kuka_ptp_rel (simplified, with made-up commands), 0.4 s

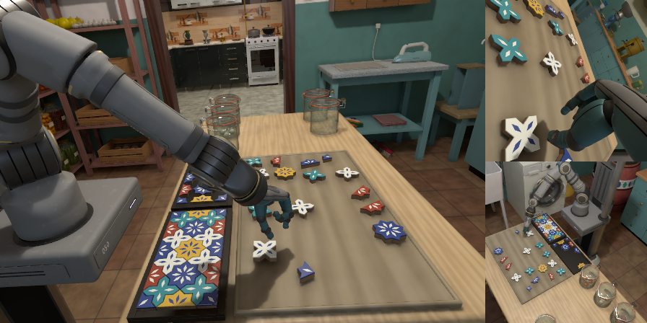R joints 47 34 38 111 32 14 -89, 527 -37 848, 12 -10 -99, 79 61 3, 17, tips 12 19 104, 13 60 106, 5 37 62. Torso joints 508. Base. Camera 491 -485 1223, -4 90 -44, 100 1 -8

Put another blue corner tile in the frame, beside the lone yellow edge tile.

PTP_REL {A1 -8.77, A2 2.72, A3 -11.14, A4 -6.48, A5 0.34, A6 -5.24, A7 8.95}
GRIP(17.3)
